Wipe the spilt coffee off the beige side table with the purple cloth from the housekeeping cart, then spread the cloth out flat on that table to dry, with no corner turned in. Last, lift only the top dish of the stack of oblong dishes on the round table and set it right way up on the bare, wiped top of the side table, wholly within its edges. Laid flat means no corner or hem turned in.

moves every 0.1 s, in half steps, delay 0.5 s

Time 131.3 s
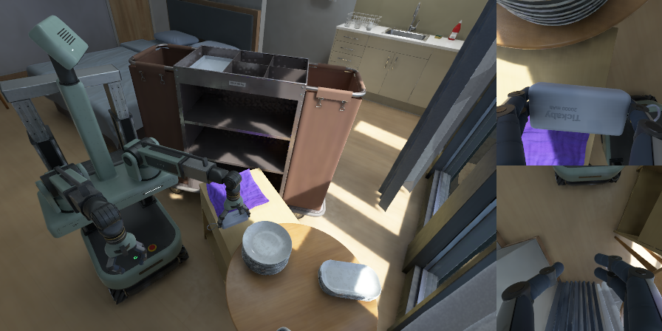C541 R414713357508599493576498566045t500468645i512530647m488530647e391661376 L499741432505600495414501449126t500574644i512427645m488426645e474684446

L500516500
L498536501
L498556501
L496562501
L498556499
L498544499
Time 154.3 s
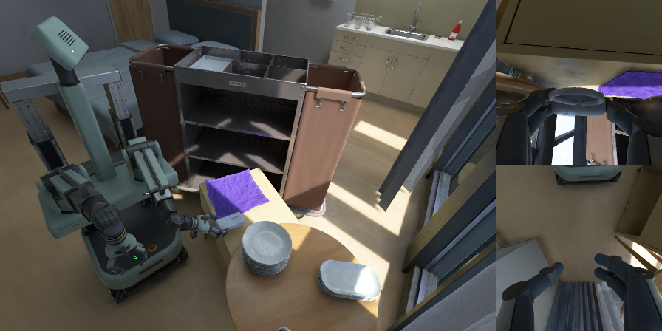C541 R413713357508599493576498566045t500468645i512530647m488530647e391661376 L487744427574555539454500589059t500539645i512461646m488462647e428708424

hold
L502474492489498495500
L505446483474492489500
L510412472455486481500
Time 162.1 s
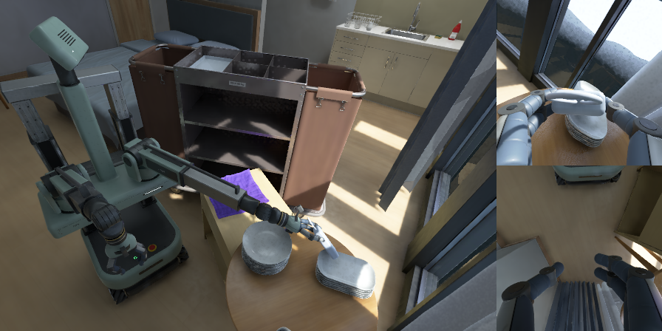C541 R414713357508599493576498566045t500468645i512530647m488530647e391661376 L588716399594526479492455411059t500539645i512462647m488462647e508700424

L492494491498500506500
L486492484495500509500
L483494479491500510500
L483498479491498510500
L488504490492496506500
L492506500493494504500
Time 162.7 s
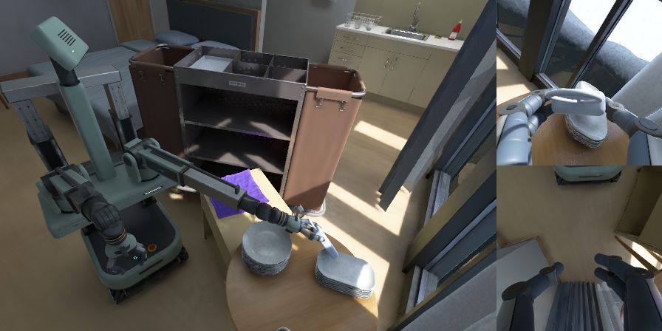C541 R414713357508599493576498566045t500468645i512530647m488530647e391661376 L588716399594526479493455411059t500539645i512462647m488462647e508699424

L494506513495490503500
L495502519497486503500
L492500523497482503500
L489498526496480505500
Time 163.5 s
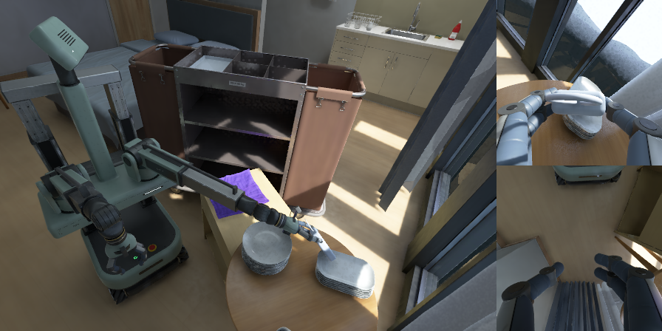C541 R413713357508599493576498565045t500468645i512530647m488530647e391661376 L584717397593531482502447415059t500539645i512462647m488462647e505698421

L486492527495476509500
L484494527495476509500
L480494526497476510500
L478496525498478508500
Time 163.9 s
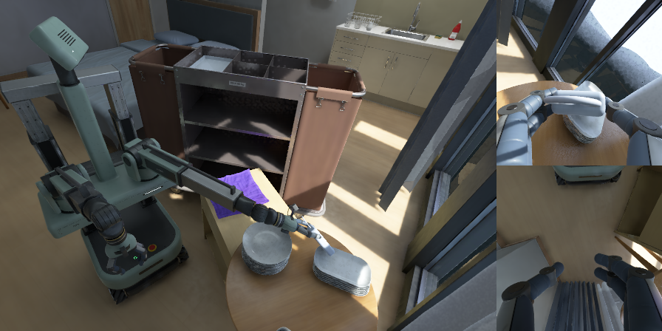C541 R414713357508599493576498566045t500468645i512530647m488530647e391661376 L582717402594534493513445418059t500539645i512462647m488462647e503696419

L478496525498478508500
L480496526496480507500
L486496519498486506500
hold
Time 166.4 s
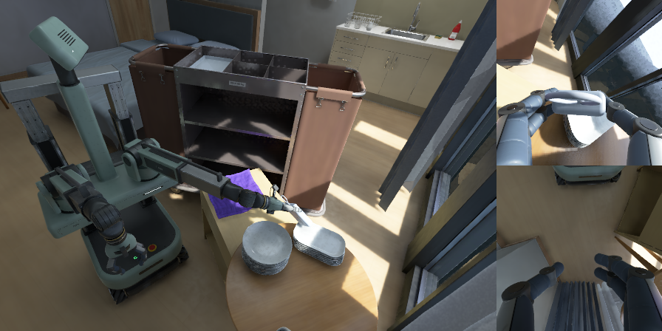C541 R413713357508599493576498566045t500468645i512530647m488530647e391661376 L563714431585547523550442436059t500539645i512462647m488463647e489688430

hold
hold
hold
L492500506
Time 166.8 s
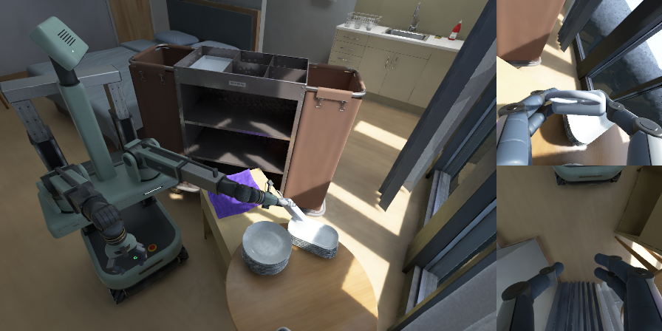C541 R413713357508599493576498566045t500468645i512530647m488530647e391661376 L557714438583549526553443438059t500539645i512462647m488463647e485686434

L484502512
L479502515
L477502516
hold
hold
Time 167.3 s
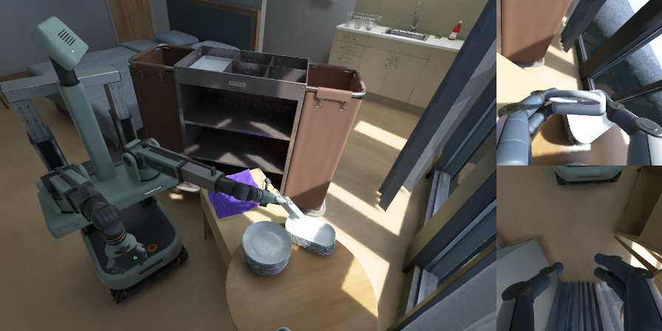C541 R413713357508599493576498566045t500468645i512530647m488530647e391661376 L556714439582550527554443439059t500539645i512462647m488463647e484686435

hold
hold
L505486497
L510466494
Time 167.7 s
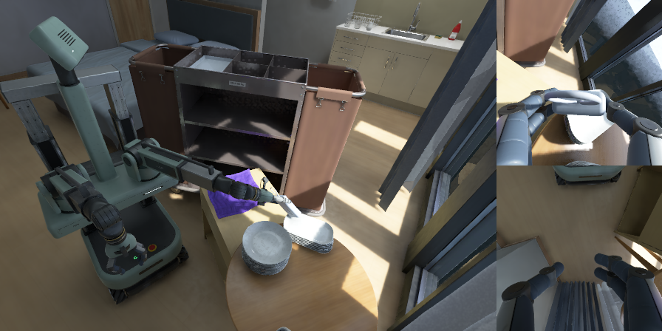C541 R413713357508599493576498566045t500468645i512530647m488530647e391661376 L552714441583550527554442439059t500539645i512462647m488463647e480686438

L513436498502502499500
L513408504505508491500
L516398525513522468500
L518398540525536449500
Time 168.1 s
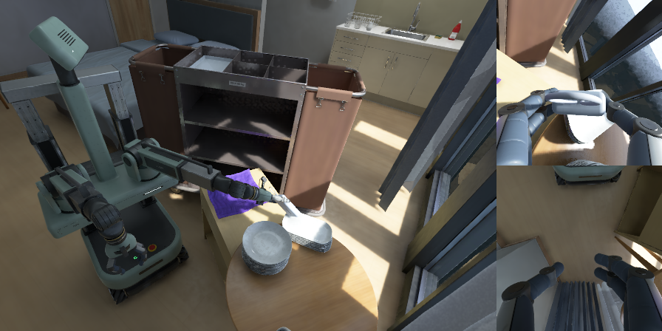C541 R413713357508599493576498566045t500468645i512530647m488530647e391661376 L552714442582550527555443439059t500539645i512462647m488463647e480686438

L509410542536546438500
L496424528547552438500
L477452508557556446500
L465480492565556454500
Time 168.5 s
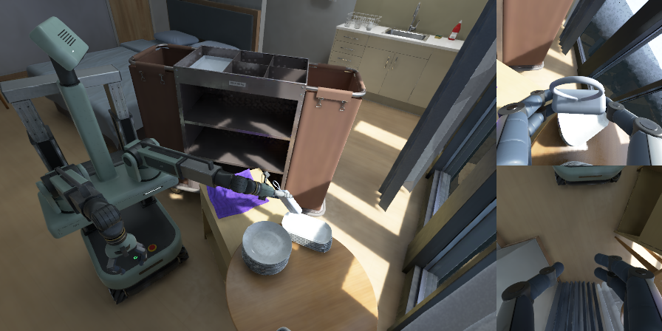C541 R414713357508599493576498566045t500468645i512530647m488530647e391661376 L555702442586545525549442435059t500539645i512462647m488463646e481678439

L454508472572554464500
L449522459574552473500
L453522453566542479500
L462510458554532484500
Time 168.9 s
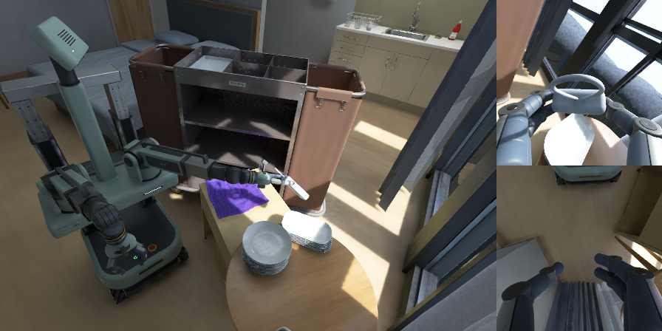C541 R414713357508599493576498565045t500468645i512530647m488530647e391661376 L556688448600509504508451413059t500539645i512462647m488463646e472685455

L469500462546524486500
L473496463541520489500
L468488460552522486500
L459480455568524480500
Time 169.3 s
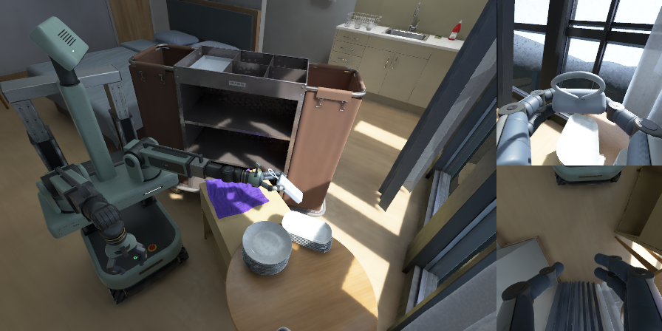C541 R414713357508599493576498566045t500468645i512530647m488530647e391661376 L549690443597496477477488404059t500539645i512462647m488463646e467693464

L456476458584524476500
L457480467591520474500
L464492479593516474500
L470506489593512479500
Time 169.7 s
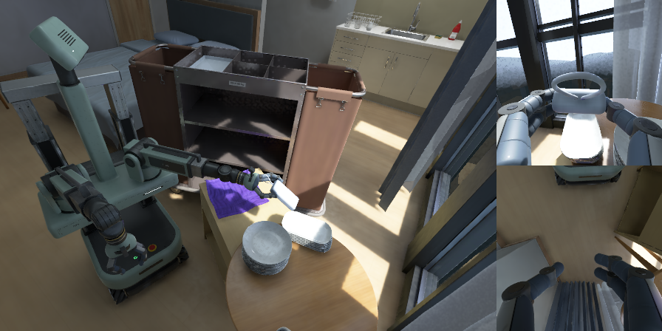C541 R414713357508599493576499566045t500468645i512530647m488530647e391661376 L543691434592497460461521410059t500539645i512462647m488463646e463694467

L475524501596510484500
L476538510596506490500
L479550517597504494500
L478560521596502498500
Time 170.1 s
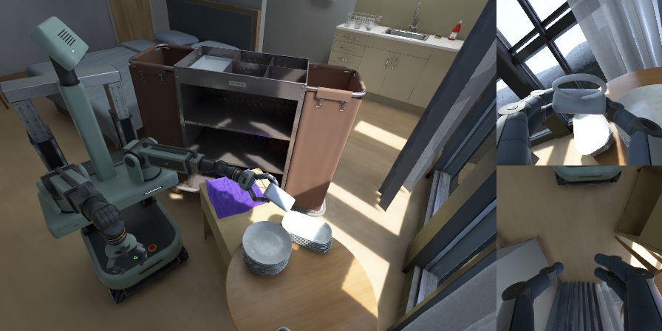C541 R414713357508599493576499566045t500468645i512530647m488530647e391661376 L535688428586508450457566438059t500539645i512462647m488463646e460687467

L473558521598500499500
L469552522598498499500
L459538520598496499500
L449528517598494501500
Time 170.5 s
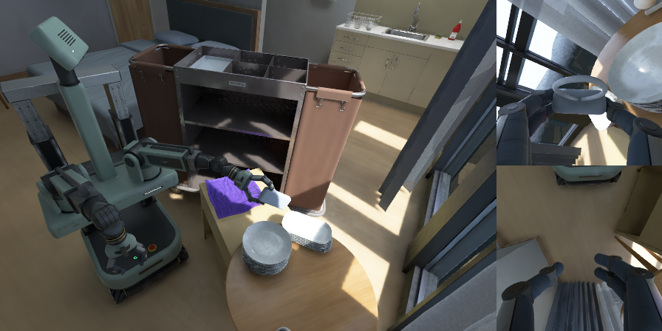C541 R414713357508599493576499566045t500468645i512530647m488530647e391661376 L531695429585530456461591486059t500539645i512462647m488463646e457682465

L432528504595494502500
L417538491591492503500
L406556480580494502500
L404574473569496505500
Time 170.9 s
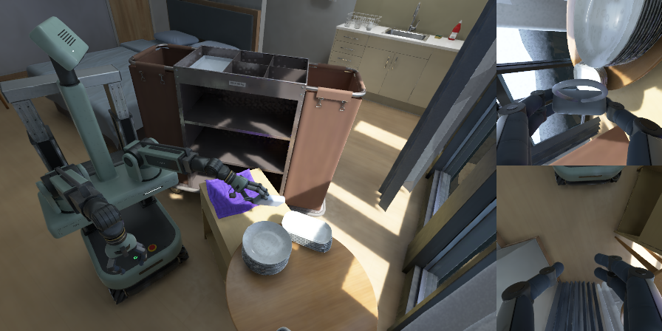C541 R414713357508599493576499566045t500468645i512530647m488530647e391661376 L526706433585549479461584538059t500539645i512462647m488463646e453681457

L405588469559500506500
L407594469552502507500
L410592472546504507500
L413586477542504506500
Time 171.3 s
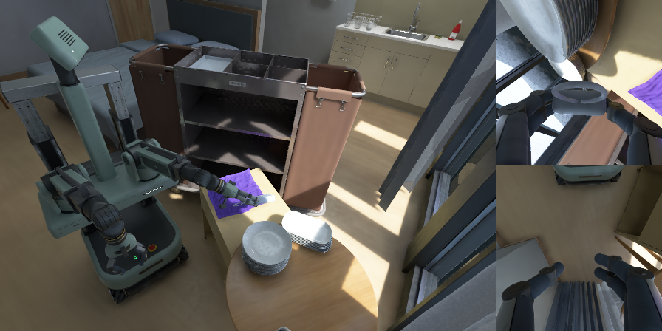C541 R414713357508599493576499566045t500468645i512530647m488530647e391661376 L514713433584553510458552574059t500539645i512462647m488463646e443684443

L416582482536506506500
L419578483532506505500
L433574487526506503500
L448570492520504502500
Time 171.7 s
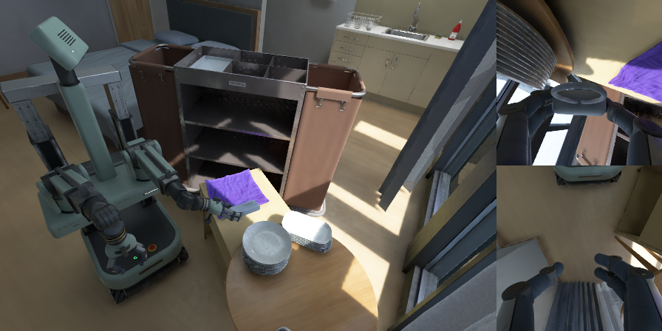C541 R414713357508599493576499566045t500468645i512530647m488530647e391661376 L498728429582550527457524587059t500539645i512462646m488463646e432698432

L470564496512502501500
L486558498
L496548499
L498540499
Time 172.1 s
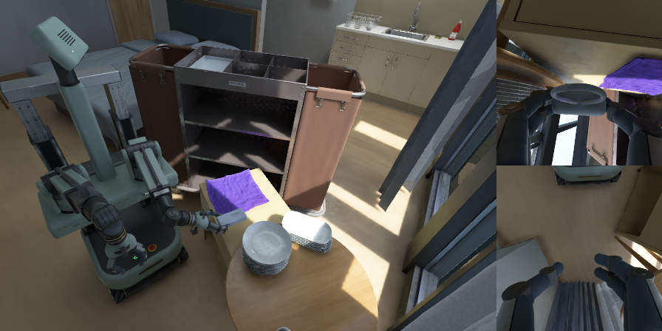C541 R413713357508599493576498566045t500468645i512530647m488530647e391661376 L484742426582546533460505591059t500539645i512462646m488463646e421710427

L498528499
L500520500
L500512500
hold
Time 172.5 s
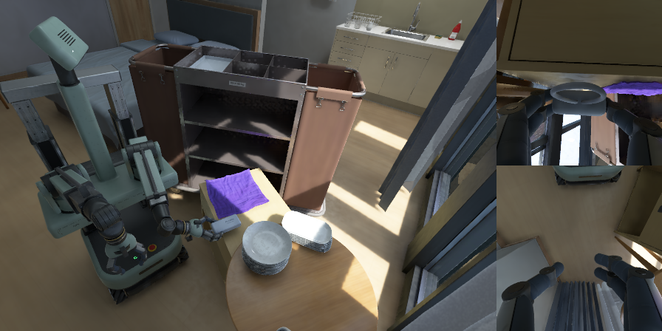C541 R413713357508599493576498566045t500468645i512530647m488530647e391661376 L480753426582545535461500592059t500539645i512462646m488463646e418719425

hold
hold
hold
hold
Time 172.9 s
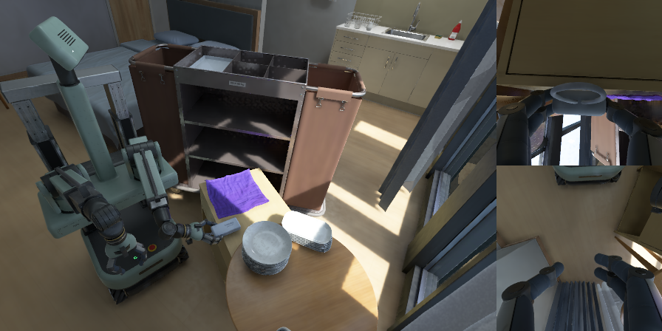C541 R413713357508599493576498566045t500468645i512530647m488530647e391661376 L480758425582545535461500592059t500539645i512462646m488463646e419723425

hold
hold
hold
L500498500500500500500
L500500500499500504500
L500500500498500506500
L500500500496500507500
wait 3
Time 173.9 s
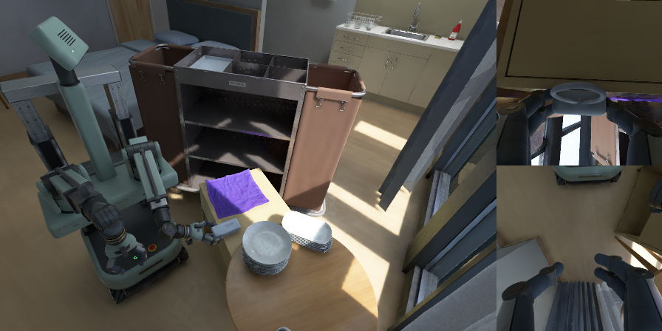C541 R413713357508599493576498566045t500468645i512530647m488530647e391661376 L480758425582546535461500592059t500539645i512462646m488463646e419723425

hold
L500500500t500482497i500514498m500514498
Lt500501500i500501500m500501500
Lt500502500i500498500m500498500
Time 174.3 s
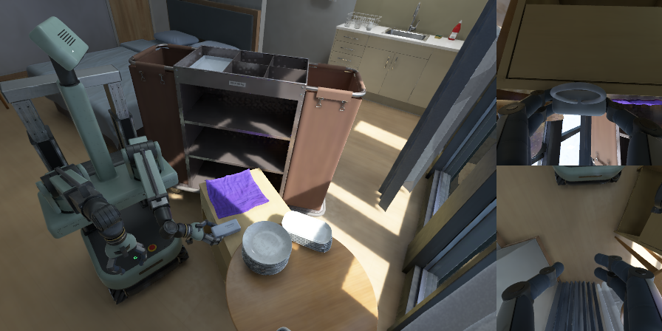C541 R413713357508599493576498566045t500468645i512530647m488530647e391661376 L480759425580549534461501592059t500539645i512462646m488463646e420722426

Lt500504500i500496500m500496500
Lt500509500i500490500m500490500
L500498500t500525500i500477500m500477500
L500482500t500526500i500476500m500477500
L498462499499500502500t500518500i500480500m500480500
L498432499498498508500t500508499i500490499
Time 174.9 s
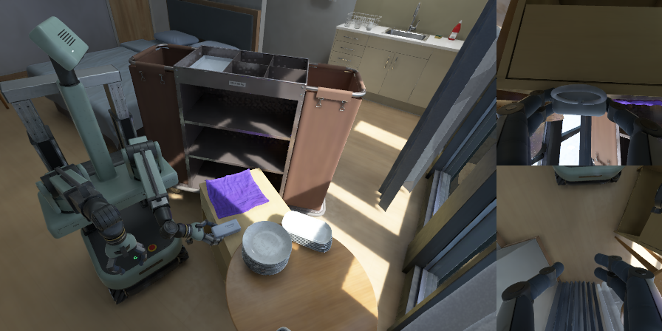C541 R413713357508599493576498566045t500468645i512530647m488530647e391661376 L480759425580549534461501592063t500541645i512461647m488461646e420722426

L499408498494494513500
L506388502487486515500t500501500
L517382507479480517500
L539394517464474509500
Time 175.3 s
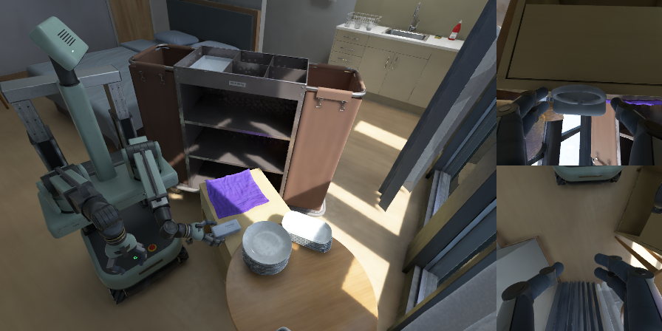C541 R413713357508599493576498566045t500468645i512530647m488530647e391661376 L480758425580549534461500592109t500565646i512438647m488440647e420720426

L560412530452468499500
L575430538444462490500
L582436542441460487500
L582438542442460486500
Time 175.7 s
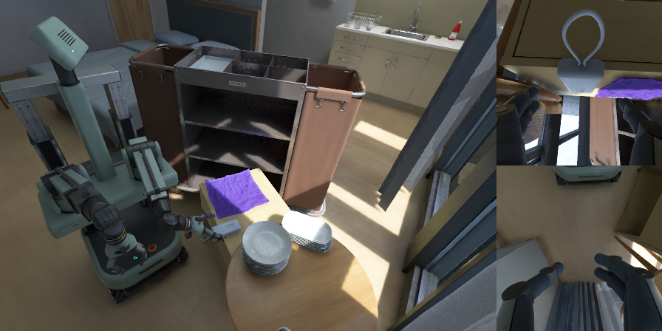C541 R413713357508599493576498566045t500468645i512530647m488530647e391661376 L480742425575557535456502590120t500569645i512432646m488432647e423703425

L582438542442460484500
L582440540442460484500
L583440538442460484500
L581442536442460484500
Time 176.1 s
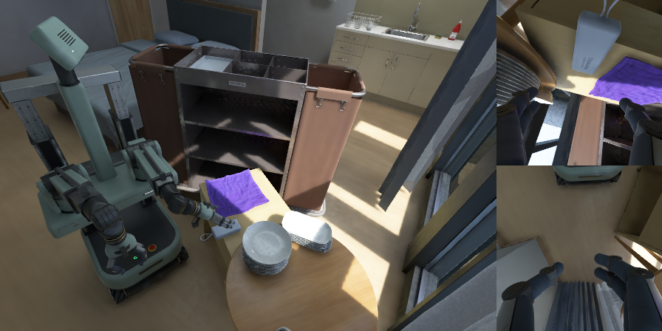C541 R413713357508599493576498566045t500468645i512530647m488530647e391661376 L490728430568566532440525576120t500569645i512432646m488432647e435689431

L580444533440462483500
L580450527440462485500
L578458518439464487500
L578466510439464489500
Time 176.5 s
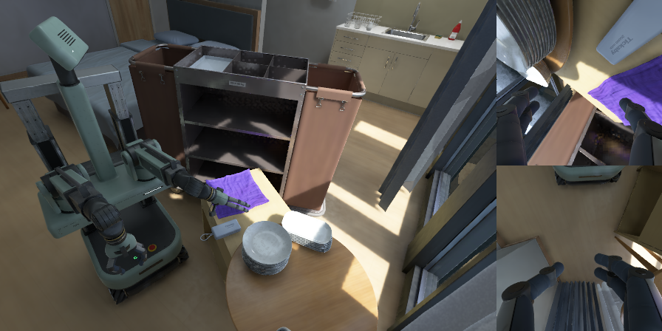C541 R413713357508599493576498566045t500468645i512530647m488530647e391661376 L504718437567570524428552546120t500569645i512432646m488432647e446679439

L580472502438464491500
L585476495438466493500
L588478490438466493500
L593480487437466495500
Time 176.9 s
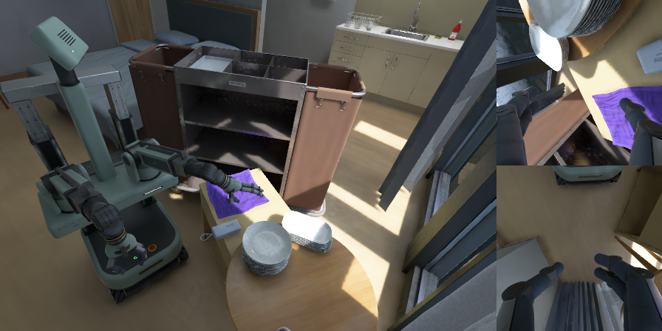C541 R413713357508599493576498566045t500468645i512530647m488530647e391661376 L518709442569571514427568508120t500569645i512432646m488432647e458672447

L599482482437466497500
L605486476435466500500
L609494469435468502500
L611506459436468505500
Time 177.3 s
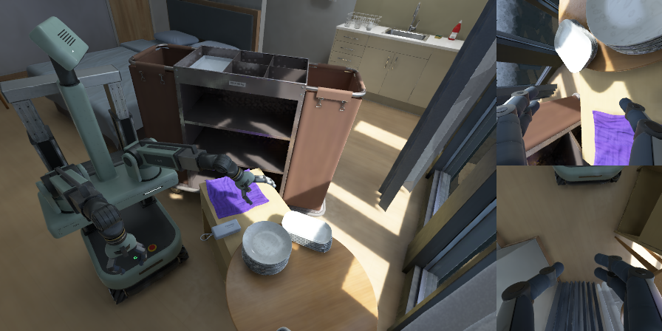C541 R413713357508599493576498566045t500468645i512530647m488530647e391661376 L530705442570571505432568472120t500569645i512432646m488432647e466669450

L614520451438470507500
L609536446445474509500
L601552444456480508500
L586566447471486506500
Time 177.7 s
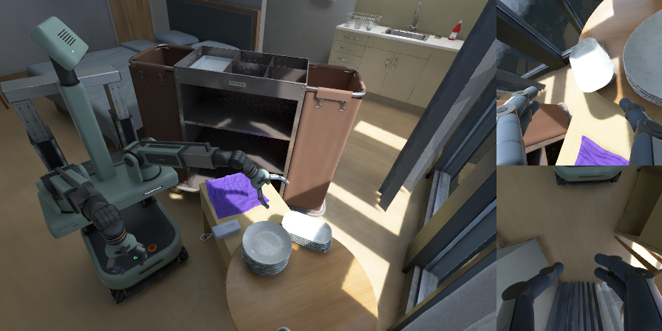C541 R413713357508599493576498566045t500468645i512530647m488530647e391661376 L549702438572569491445548432120t500569645i512432646m488432647e486666453

L570576451
L555574460494498500500
L542564468
L526540482
